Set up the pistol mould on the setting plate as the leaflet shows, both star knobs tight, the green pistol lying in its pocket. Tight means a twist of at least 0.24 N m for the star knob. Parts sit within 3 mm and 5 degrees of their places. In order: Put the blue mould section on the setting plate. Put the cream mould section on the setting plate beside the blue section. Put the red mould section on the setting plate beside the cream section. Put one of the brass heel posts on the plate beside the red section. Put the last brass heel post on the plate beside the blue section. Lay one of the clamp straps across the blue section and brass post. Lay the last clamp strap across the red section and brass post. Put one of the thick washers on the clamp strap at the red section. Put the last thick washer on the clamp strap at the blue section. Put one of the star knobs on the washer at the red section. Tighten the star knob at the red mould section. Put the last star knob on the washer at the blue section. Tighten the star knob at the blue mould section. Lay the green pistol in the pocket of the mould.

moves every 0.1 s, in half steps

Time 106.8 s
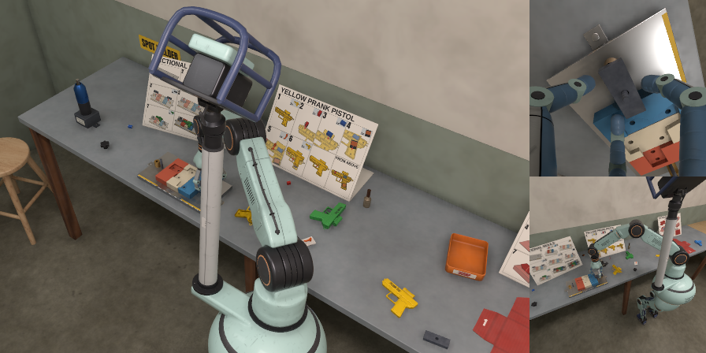C543 R447842612495599490401496510057t500463647i532519646m469518646e484738550

R504440496m499501501
R526424478m499501500
R551428457t500497500i502501500m497502500
R574452438
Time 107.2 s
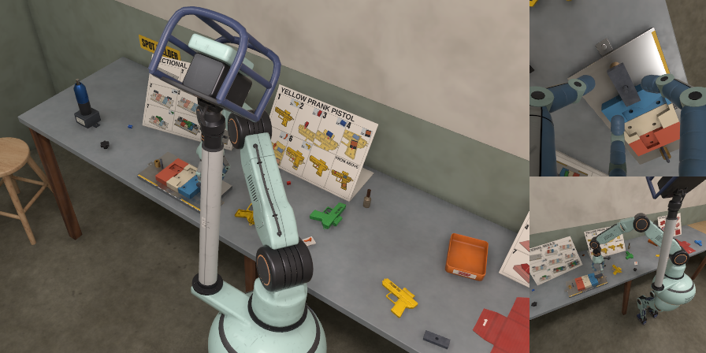C543 R452828607495599491401496510059t500463647i533519646m467519647e490726543

R591482426
R599496420
R601500419
R599502418
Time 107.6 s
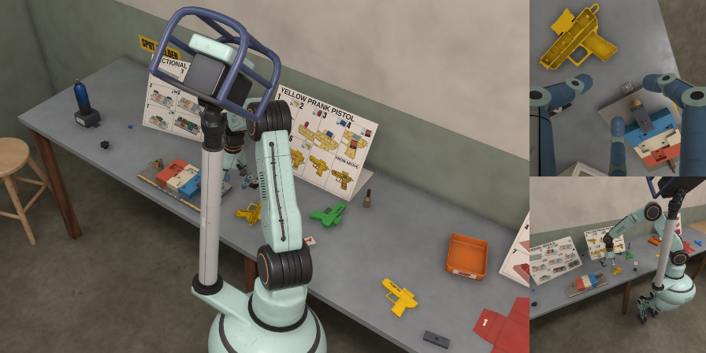C543 R473826590494599491401495510063t500460647i534520646m465520647e502711532

R601502416
R598502419
R599502420
R601502419
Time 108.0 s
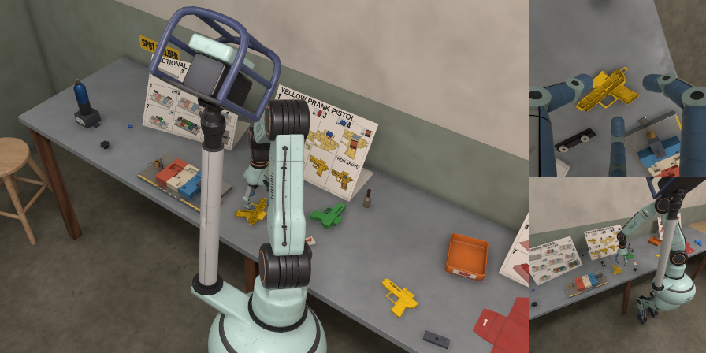C543 R495826572494599491401495510064t500460647i534520646m465520647e513702519

R601502419
R599502418
R598502419
R598502422
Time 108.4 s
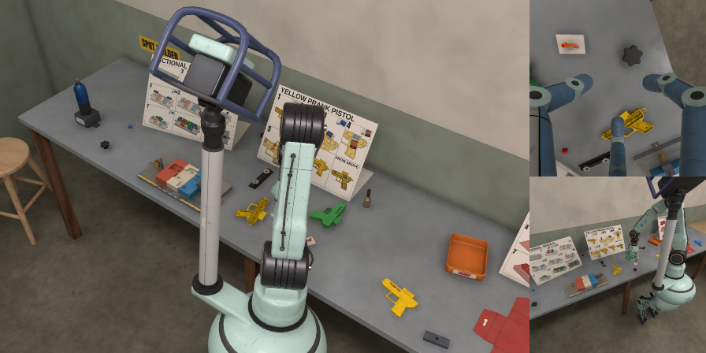C543 R517827554494599491401495510064t500460647i534520646m465520647e521696506

R599502420
R601502419500500497500
R599504418
R599504420
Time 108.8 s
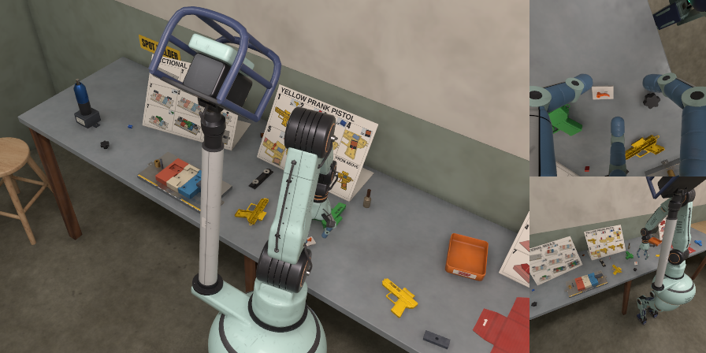C543 R539827536494599491401495510064t500460647i534520646m465520647e525693496

R599502420
R599502420
R602502418
R601502422
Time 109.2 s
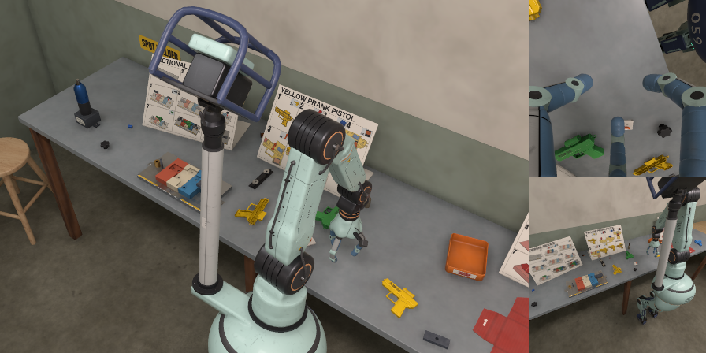C543 R561828518494599492401495510064t500460647i534520646m465520647e529693492

R601504422
R599504420
R601502419
R602502420
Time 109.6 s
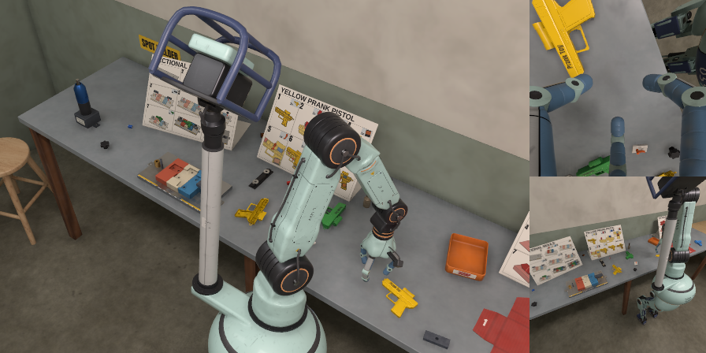C543 R582828500494599491401495510064t500460647i534520646m465520647e538695491

R602504420497504497500
R598504419498524496500
R595504419498548493500
R577504430498568490500
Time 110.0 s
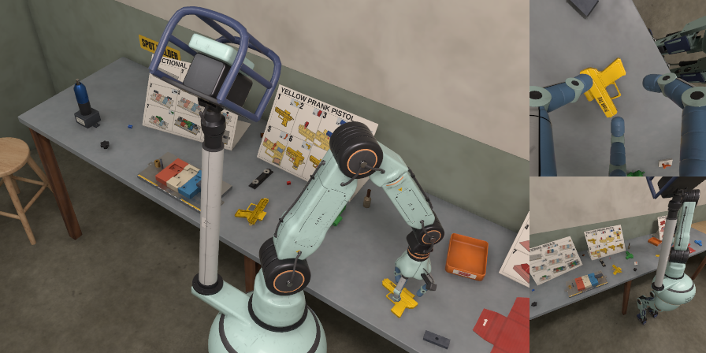C543 R603829483494600492404497528064t500460647i534520646m465520647e552700487

R562504443498582490500
R547504456498588490500
R538504459500590492500
R530504465500588492500
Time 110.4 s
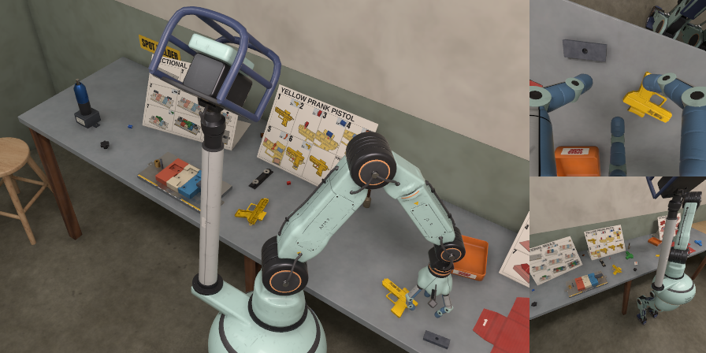C543 R614830472497600496441502581064t500460647i534520646m465520647e559703482

R526504469500586494500
R526504469503590494500
R526508469503590494500
R524514468501586496500
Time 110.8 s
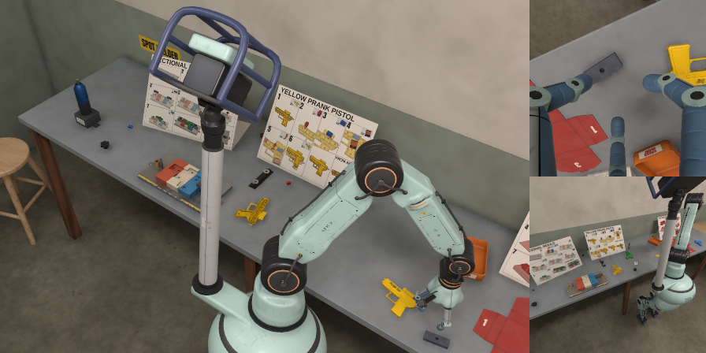C543 R620831465499600499505501600064t500460647i534520646m465520647e563705479

R520524472503578497500
R515536484503550497500
R505544494500522500500
R501530499
